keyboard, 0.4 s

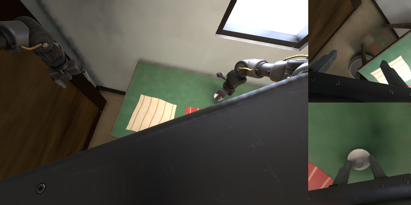R 425 835 418, 0 100 -1, 73 0 69, 46. L -385 607 382, 0 100 0, 94 0 34, 110. Base. Head -20 66. Camera 862, 0 91 41, 100 0 0

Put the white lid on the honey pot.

R> x40
